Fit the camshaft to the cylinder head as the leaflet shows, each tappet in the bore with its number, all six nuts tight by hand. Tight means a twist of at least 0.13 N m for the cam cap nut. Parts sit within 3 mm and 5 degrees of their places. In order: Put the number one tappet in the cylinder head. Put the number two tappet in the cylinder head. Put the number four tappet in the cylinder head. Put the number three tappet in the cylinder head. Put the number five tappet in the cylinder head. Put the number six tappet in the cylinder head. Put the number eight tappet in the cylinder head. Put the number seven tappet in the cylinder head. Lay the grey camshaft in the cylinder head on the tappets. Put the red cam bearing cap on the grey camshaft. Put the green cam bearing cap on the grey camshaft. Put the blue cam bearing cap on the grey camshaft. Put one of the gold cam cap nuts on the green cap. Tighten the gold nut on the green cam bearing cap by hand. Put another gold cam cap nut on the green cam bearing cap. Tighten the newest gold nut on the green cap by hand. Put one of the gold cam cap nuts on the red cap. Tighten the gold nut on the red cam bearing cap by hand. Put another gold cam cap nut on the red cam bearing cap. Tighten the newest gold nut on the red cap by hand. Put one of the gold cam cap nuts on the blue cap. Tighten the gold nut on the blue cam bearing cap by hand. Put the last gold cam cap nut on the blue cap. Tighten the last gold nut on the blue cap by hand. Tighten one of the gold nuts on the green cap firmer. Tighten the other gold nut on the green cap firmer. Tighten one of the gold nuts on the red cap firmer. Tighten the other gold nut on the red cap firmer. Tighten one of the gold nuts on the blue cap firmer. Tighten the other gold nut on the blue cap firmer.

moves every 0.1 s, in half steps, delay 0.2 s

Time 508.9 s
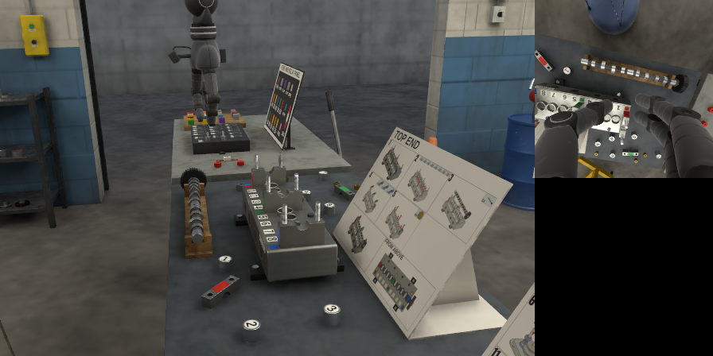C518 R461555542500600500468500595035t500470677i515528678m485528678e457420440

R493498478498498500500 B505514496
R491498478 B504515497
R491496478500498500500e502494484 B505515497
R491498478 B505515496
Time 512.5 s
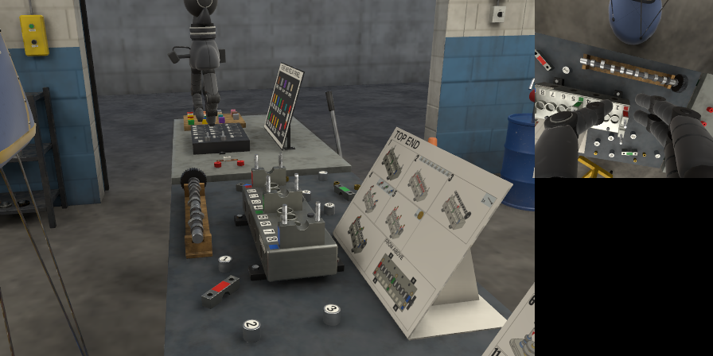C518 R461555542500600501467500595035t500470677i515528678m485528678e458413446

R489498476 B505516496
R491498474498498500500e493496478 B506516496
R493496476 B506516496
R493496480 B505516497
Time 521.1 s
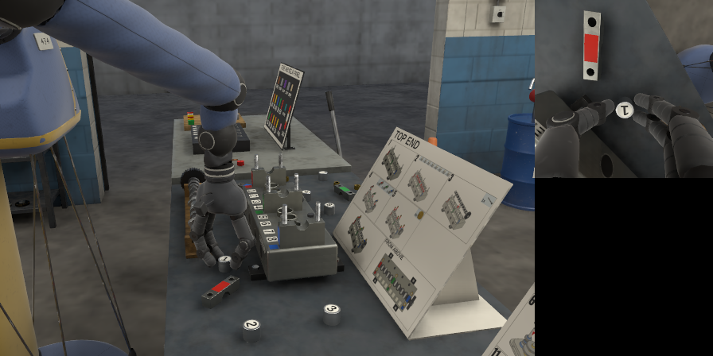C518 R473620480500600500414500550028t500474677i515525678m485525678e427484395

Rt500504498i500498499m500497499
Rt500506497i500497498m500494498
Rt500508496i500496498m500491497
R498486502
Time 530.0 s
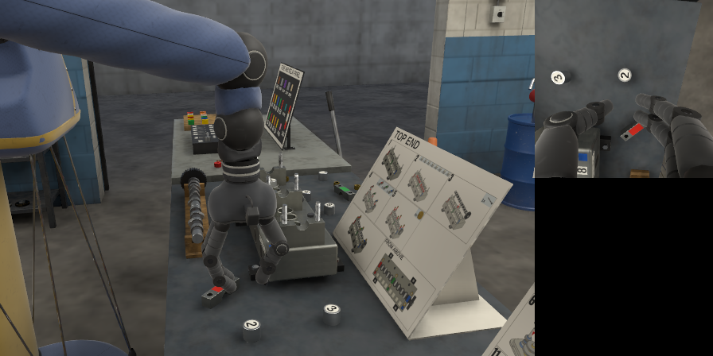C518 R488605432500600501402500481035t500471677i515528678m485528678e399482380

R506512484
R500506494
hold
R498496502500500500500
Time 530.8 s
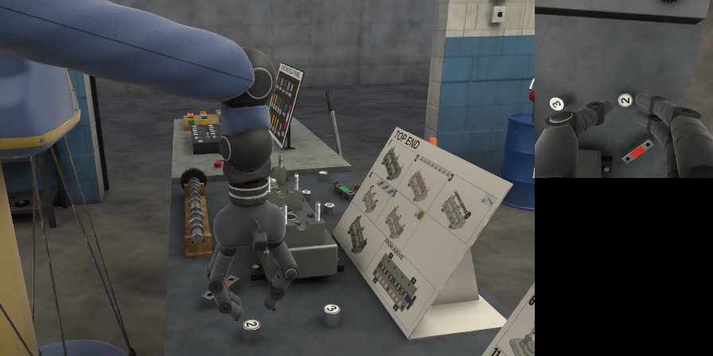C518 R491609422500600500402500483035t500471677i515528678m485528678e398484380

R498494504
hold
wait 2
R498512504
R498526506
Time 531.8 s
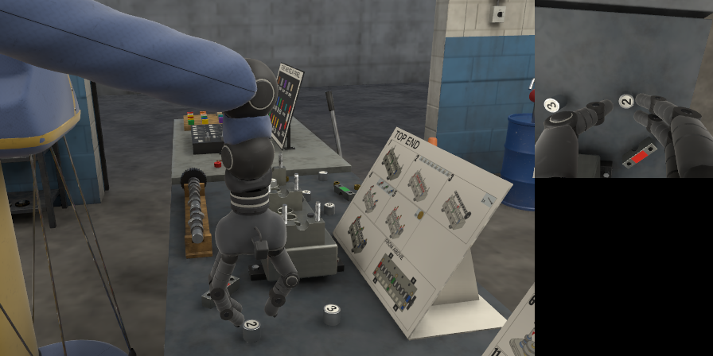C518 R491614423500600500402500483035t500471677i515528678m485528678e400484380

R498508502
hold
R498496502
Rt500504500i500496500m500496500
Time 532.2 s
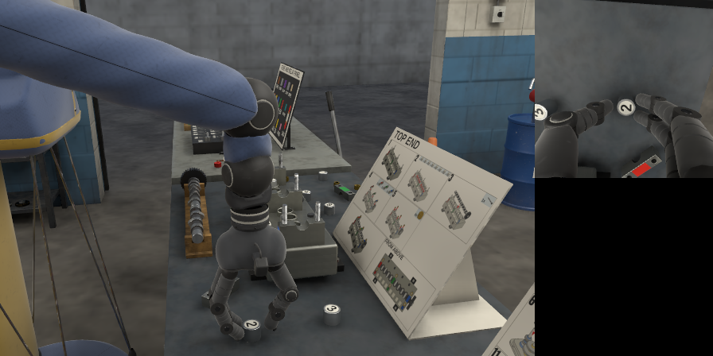C518 R491620423500600500402500483035t500471677i515528678m485528678e401487381

Rt500505500i500490500m500490500
Rt500505500i500494500m500495500
Rt500505500i500495500m500495500
Rt500505500i500497500m500497500
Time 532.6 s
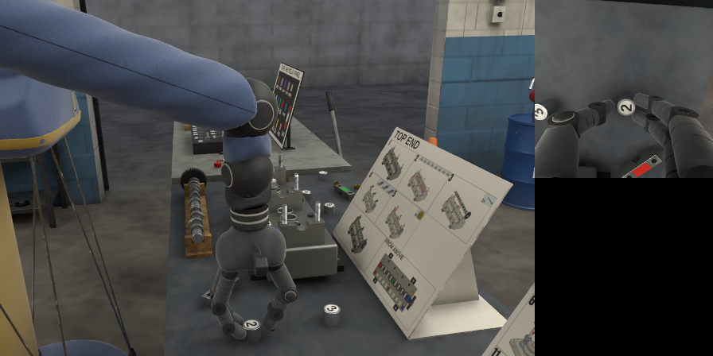C518 R491620423500600500402500483026t500474677i515523678m485523678e401487381

Rt500503499i500497499
Rt500505497i500495498m500496498
Rt500506497i500494498m500495498
R498494502t500508497i500493498m500494498
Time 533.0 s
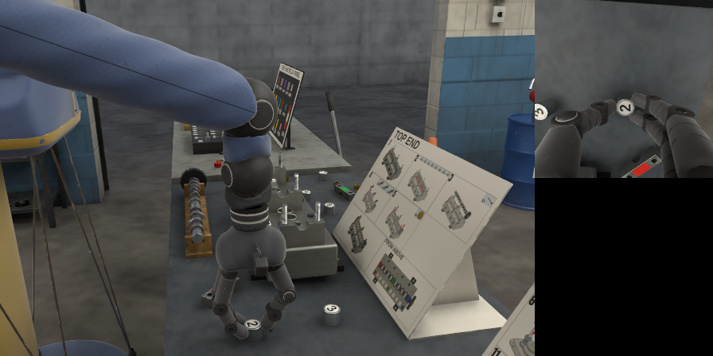C518 R491620423500600500402500483022t500477677i515521678m485521678e401487381

R496476504
R494456510
R491436530t500507498
R484430553t500508498i500493498
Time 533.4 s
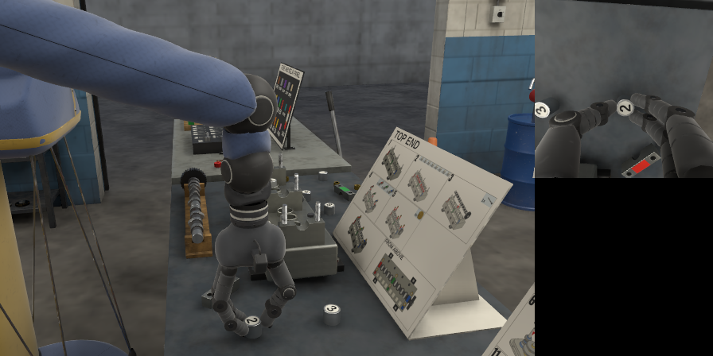C518 R490617423500600500402500483020t500478676i515520678m485520678e400487380

R478440579t500509497i500492497m500494498
R473460595t500510497i500491497m500493498e522486509
R469472605e534484515
R469476607e541486519
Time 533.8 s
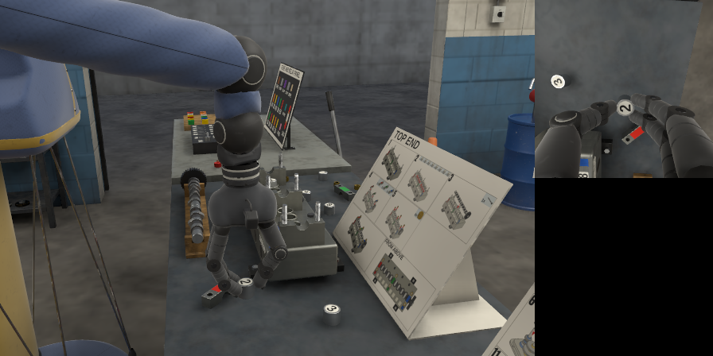C518 R487605436501600500402501483020t500478676i515520678m485520678e399485380

R469478605e543490521
R469478605e549490527
R471476605e551486527
R475474607e559482534
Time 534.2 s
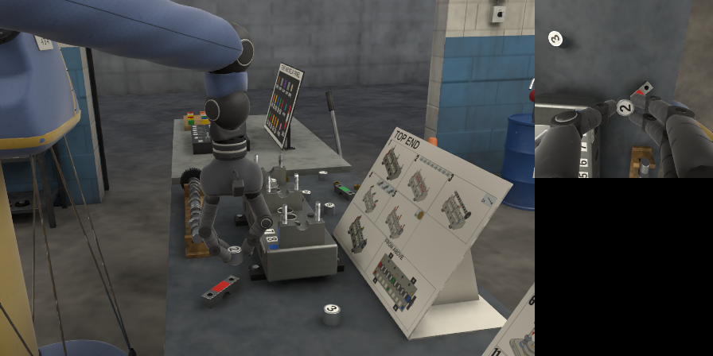C518 R481601458500600499401500483020t500478676i515520678m485519678e407482384

R479476609e565484540
R485476610e571484548
R491474608e574482554
R495476608e576482560
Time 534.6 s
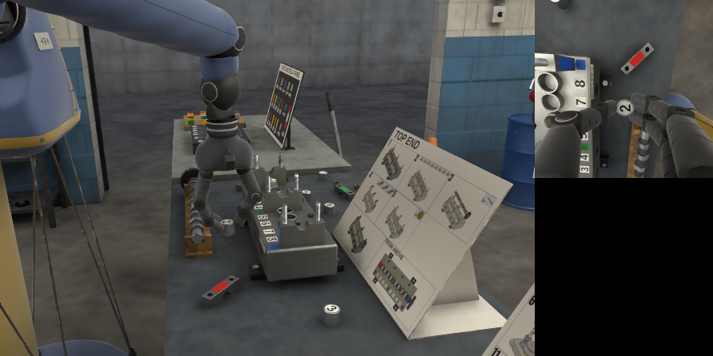C518 R476596480500600499401500483020t500478676i515520678m485519678e420478391

R503474608e576482564
R515474608e578464576
R527476603e577448586
R539476599e571458586
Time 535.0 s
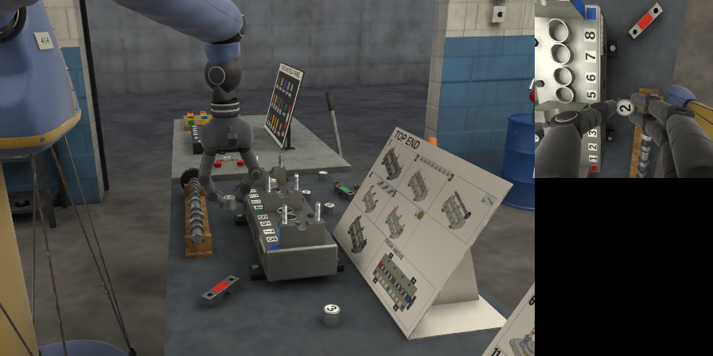C518 R476591503500600499402500483020t500478676i515520678m485519678e438473405

R553476592e562478578
R562480584e556490576
R564486576e550494573
R560494572e544498565
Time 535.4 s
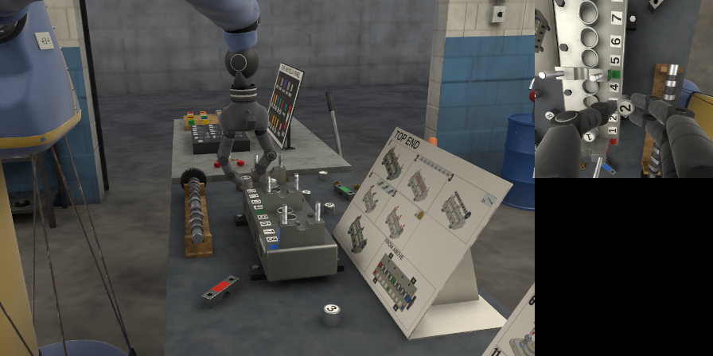C518 R486587523500600499401500483020t500478676i515520678m485519678e454464425

R550504563
R539514549
R525518531
R510520516
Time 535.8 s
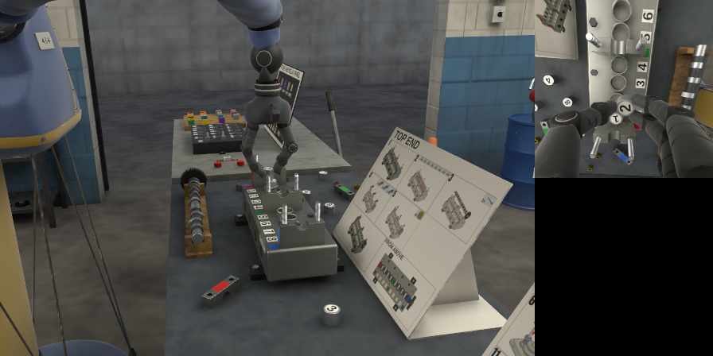C518 R498588537499600499402499483020t500478676i515520678m485519678e464463440

R502512506
R498502502
hold
hold
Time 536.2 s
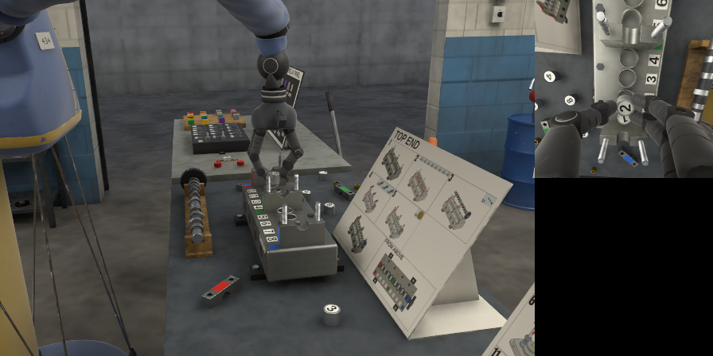C518 R501591540500600500402500483020t500478676i515520678m485519678e468466445

R498498502
R498502500
R496506500
R496508500
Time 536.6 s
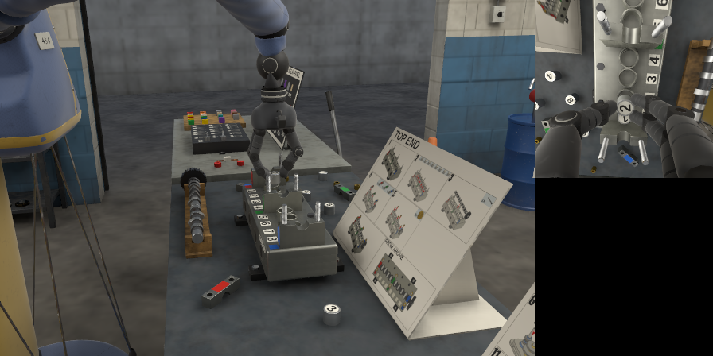C518 R501591540500600500402500483020t500478676i515520678m485519678e468466445

R496508500
R496506502
R498506502
R498508502
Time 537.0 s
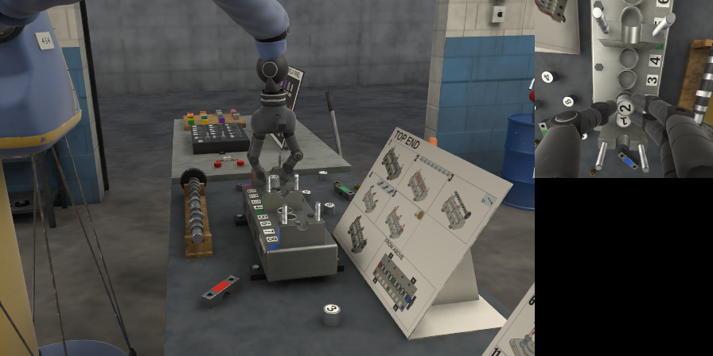C518 R501594540500600500402500483020t500478676i515520678m485519678e468467445

R498508502
R498508502
R498508502
R498508500
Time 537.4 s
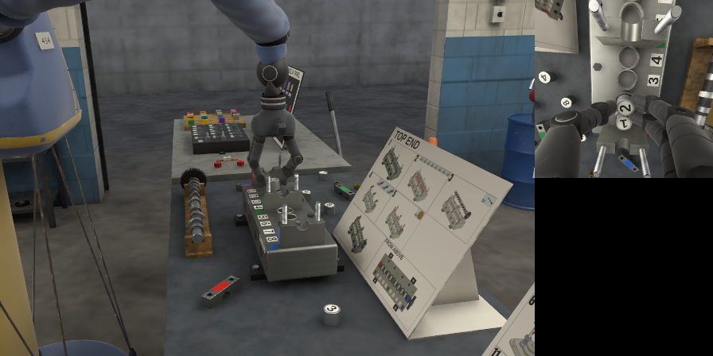C518 R501596540500600500402500483020t500478676i515520678m485519678e468468445

R498508500
R498508502
R498506502
R498496502
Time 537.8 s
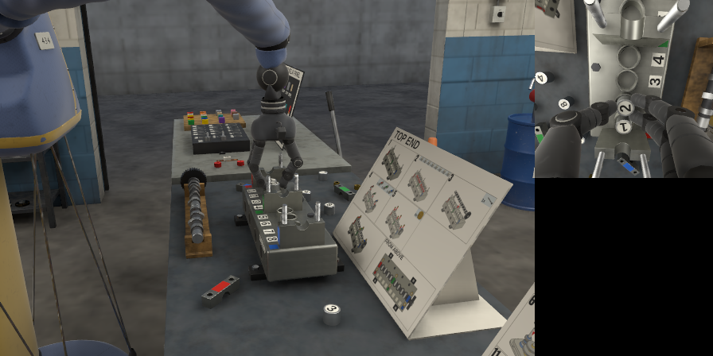C518 R501598540500600500402500483020t500478676i515520678m485519678e468470445

hold
hold
hold
hold
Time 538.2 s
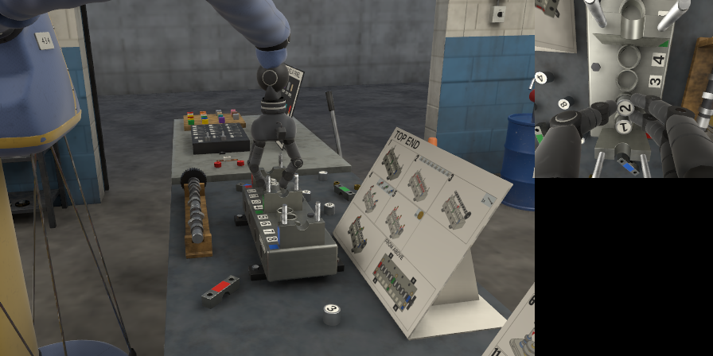C518 R501598540500600500402500483020t500478676i515520678m485519678e469470445

Rt500506498i500495499m500495499
Rt500501500i500499500m500499500
Rt500499500i500501500m500501500
Rt500498500i500502500m500502500
Rt500498500i500502500m500503500
hold
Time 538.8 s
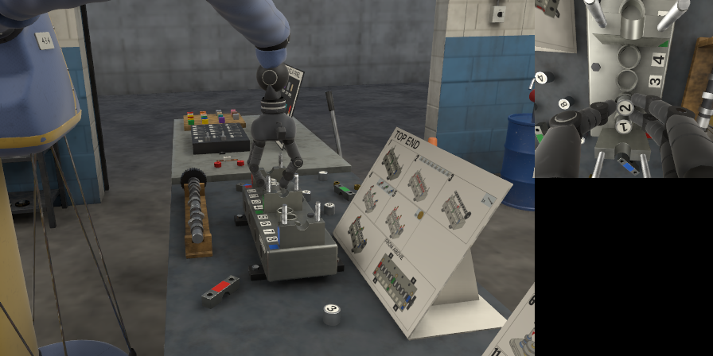C518 R501598540500600500402500483022t500476677i515521678m485520678e468470445

hold
Ri500501500m500501500
R498494502t500496500i500505500m500505500
R500478502
R508460502500502500500
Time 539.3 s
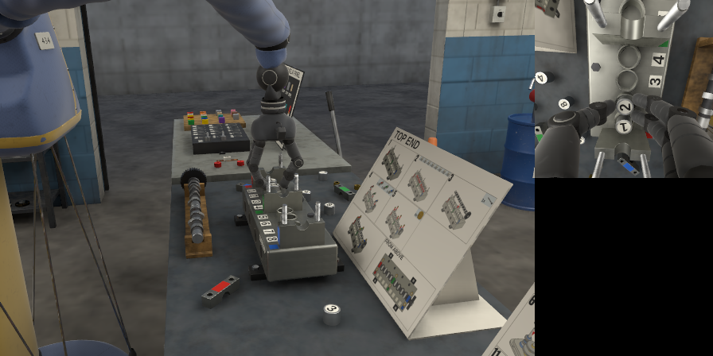C518 R501598540500600500402500483026t500475677i515523678m485523678e468470445

R532452503500508500500
R556462506500512500500t500499500
R576492508500516500500e515502528
R588518507500520500500e521516537
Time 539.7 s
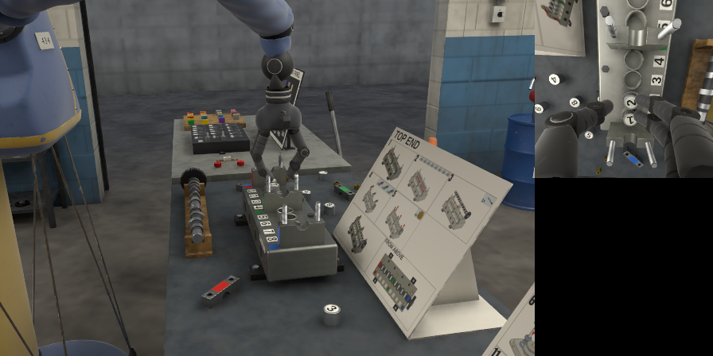C518 R506591540500600500401500486034t500471677i515528678m485528678e468467445

R592532507500522500500e525528543
R592534507500520498500e525532545
R592532507500520498500e525530549
R590534507500520498500
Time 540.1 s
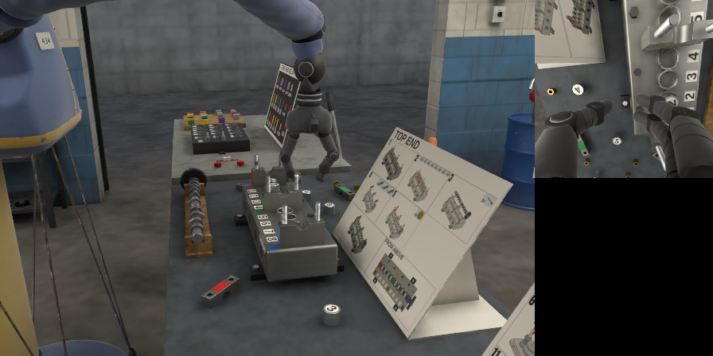C518 R525595541499600500400499500035t500470677i515528678m485528678e472469453

R588532507500520496500
R582532506500518496500
R570530504500516496500
R552528504498512498500
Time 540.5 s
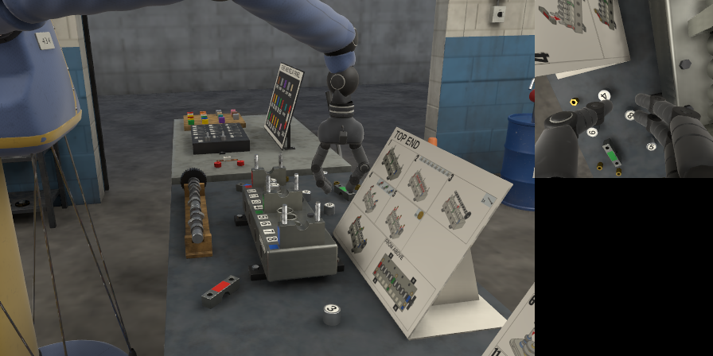C518 R544602542499600500401499515035t500470677i515528678m485528678e477475464

R530524503498508498500
R514518504
hold
R500500502
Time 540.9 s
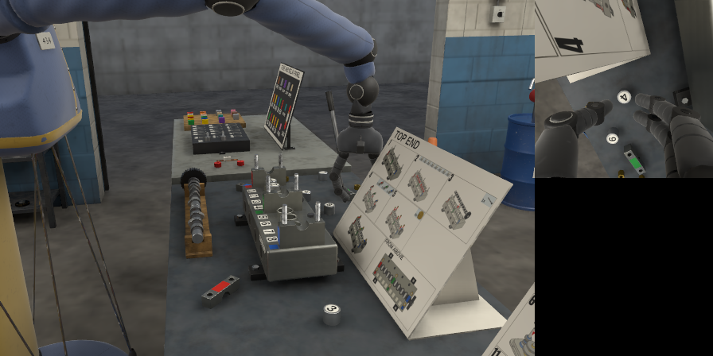C518 R554608543499600500403499522035t500470677i515528678m485528678e480481472

hold
R498498502
hold
hold
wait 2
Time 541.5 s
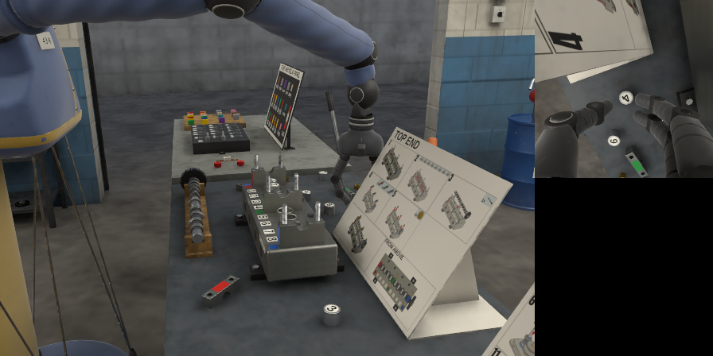C518 R555610543500600500403500522035t500470677i515528678m485528678e481482473

R496510502
R496526506
R496538506500502500500
R496538506
R496532504
R496520502
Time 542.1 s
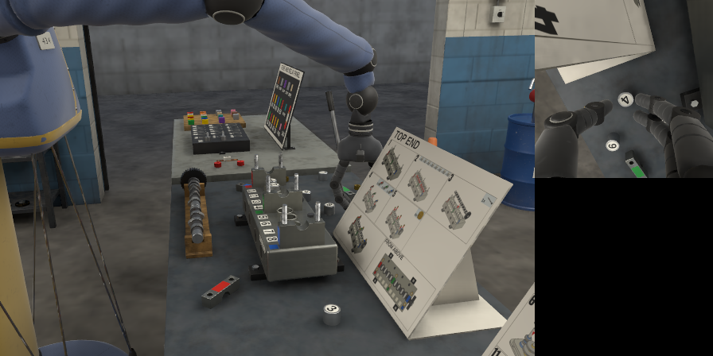C518 R555615544500600500403500523035t500470677i515528678m485528678e481485474

R498508500
hold
hold
Rt500505500i500496500m500496500
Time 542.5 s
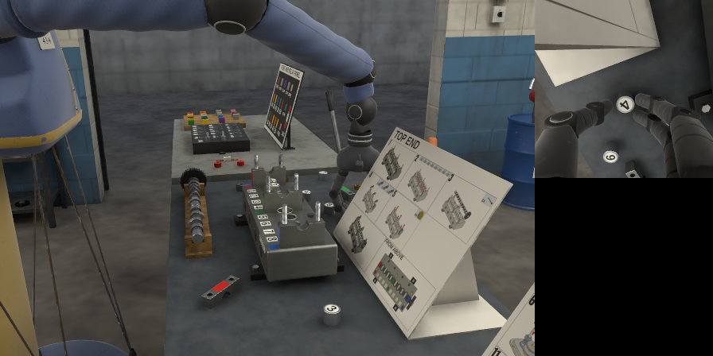C518 R554620544500600500403500523035t500470677i515528678m485528678e481489475

Ri500495500m500495500
Rt500505500i500495500m500495500
Rt500505500i500495500m500495500
Rt500502499i500498499m500499499
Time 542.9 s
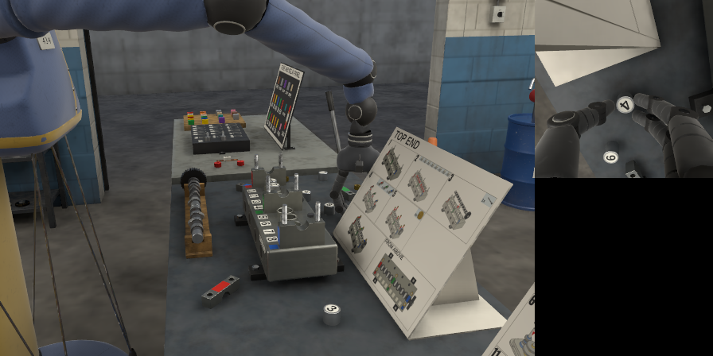C518 R554620544500600500403500523028t500475677i515524678m485524678e481489475

Rt500505498i500496499m500497499
Rt500508497i500493498m500495498
Rt500509497i500493497
R496494502i500491497m500495498e502498506
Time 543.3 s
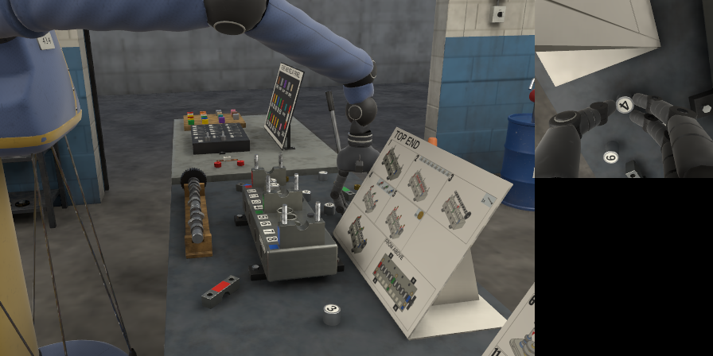C518 R554620544500600500403500523023t500477676i515523678m485521677e481489475

R492478500t500508498i500490497e502488496
R486458496500498498500e496478484
R468436487500496498500i500489497m500498500
R441436480500494500500t500508497
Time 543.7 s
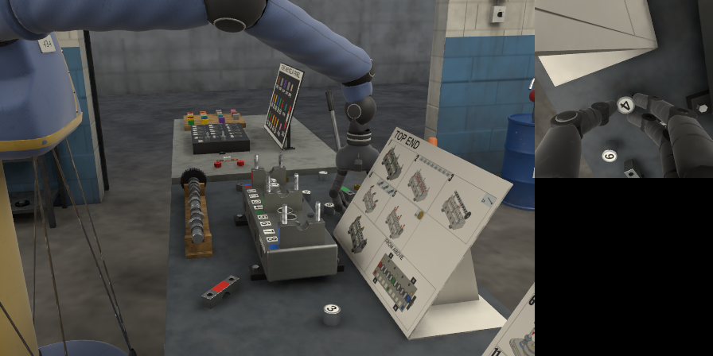C518 R554618544500600500403500523019t500479676i515524678m485516676e481488474

R429430470500494502500i500488497m500497500
R419438464500492502500t500509497
R413442463500492502500
R411444463500492502500e464466427
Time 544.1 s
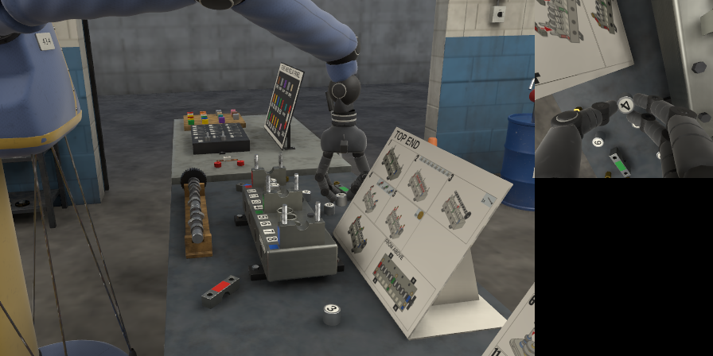C518 R542605538501600500402501519018t500479676i515524678m485516676e477479462

R413444465500490502500e462464431
R413444465500490502500e460468433
R411446463500492502500e458474435
R415448464498492502500e458472439
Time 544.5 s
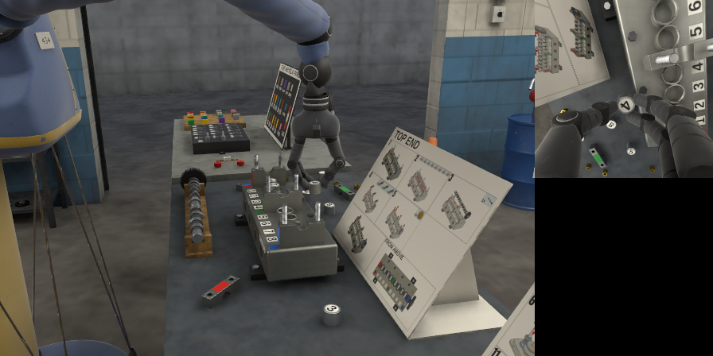C518 R524594530501600501401501512018t500479676i515524679m485516676e469470445

R425470468498492504500e467462461
R439492476500494504500i500487496e475470475
R462510487e488492486
R482518495500498502500
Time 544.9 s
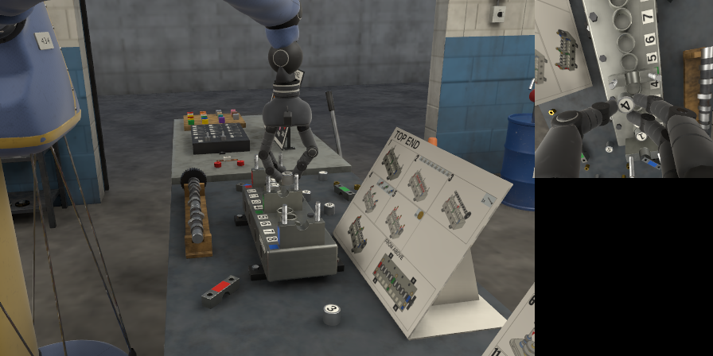C518 R508586523501600500400501507018t500479676i515524679m485516676e460463433

R494514500
hold
hold
hold
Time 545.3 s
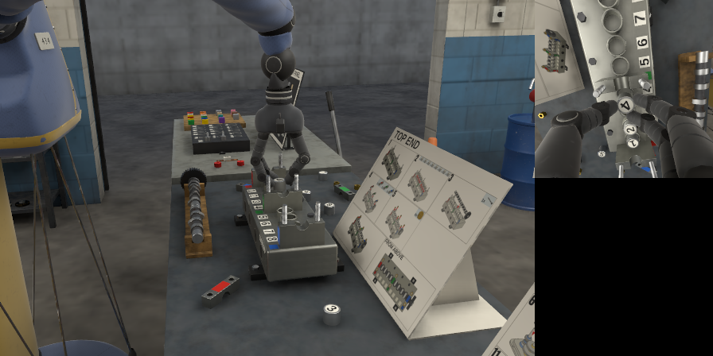C518 R504589521500600501400500506018t500479676i515524679m485515676e458462431

hold
hold
R498500500i500489497
R500504500
R500506500
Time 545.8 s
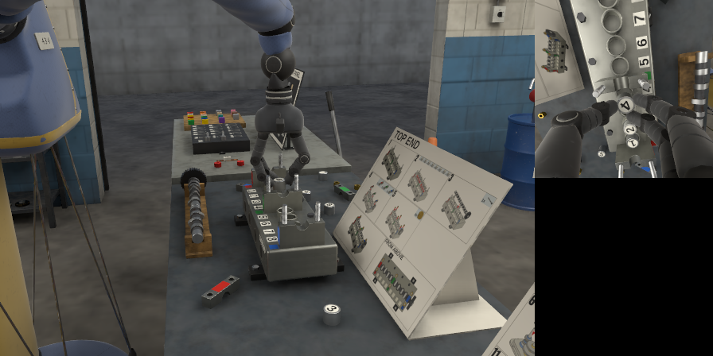C518 R504589521500600501400500506018t500479676i515524679m485515676e458462431

R500506502
R498506502t500508497i500490497m500499499
R498508502t500506498i500492497m500501500
R498508500m500501500
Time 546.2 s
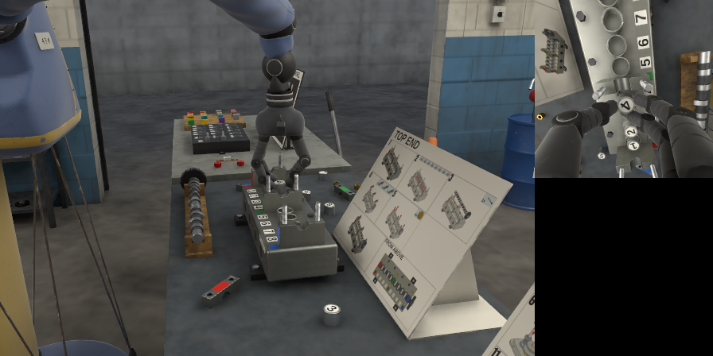C518 R505591521500600501400500506018t500479676i515524679m485516676e459463431

R498508500m500499500
R498506502m500499500
R498506502
R498506502
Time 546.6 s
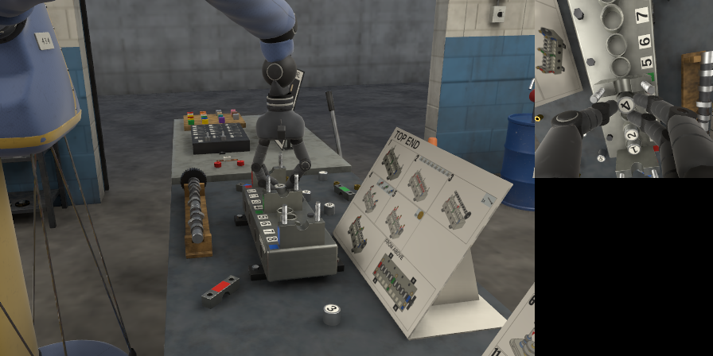C518 R505593521500600500400500505019t500479676i515524679m485516676e459465431

R498508502
R498508502498500500500
R498506502
R498506502
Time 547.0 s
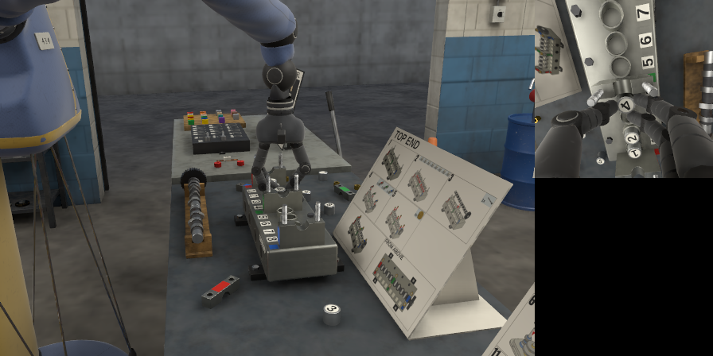C518 R505595521500600500400500505019t500479676i515524679m485516676e459466431

R498508502
R498508502t500506498i500491498
R498508502
R498504502
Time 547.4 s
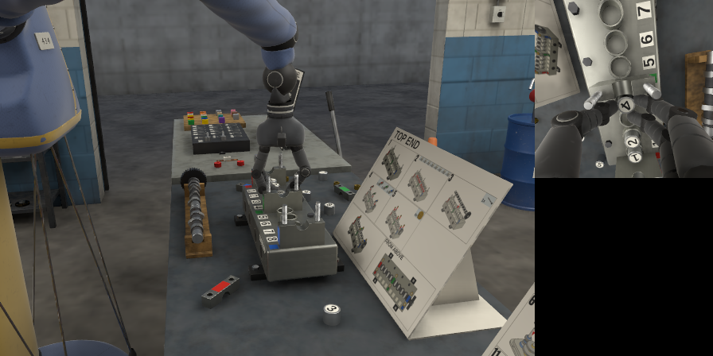C518 R505597521500600500400500506019t500480676i515524679m485516676e460467432

Ri500490497
R498496502
hold
hold
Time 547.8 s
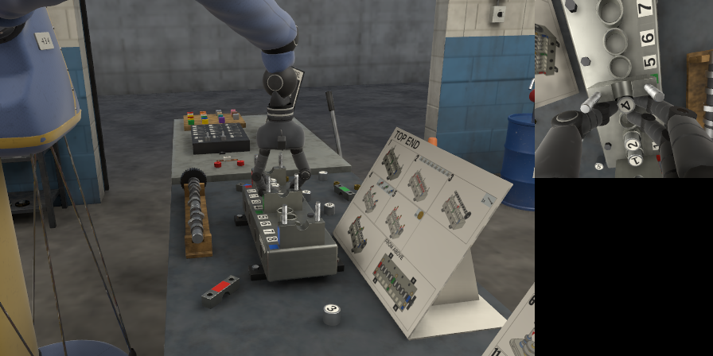C518 R505599521500600500400500505018t500480676i515524679m485516676e460468432

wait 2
Rt500503499i500495499
Rt500501500i500499500m500500499
Rt500498500i500502500m500502500
Rt500497500i500503500m500503500
hold
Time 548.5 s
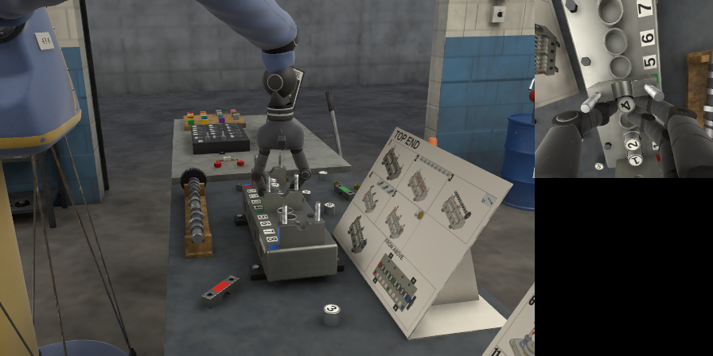C518 R505598521500600500400500505019t500479676i515525679m485516676e460468432

hold
Rt500499500i500499500m500503501
Rt500498500i500498499m500504501
R498486502t500495500i500501499m500508501
R498468502t500495500m500509501
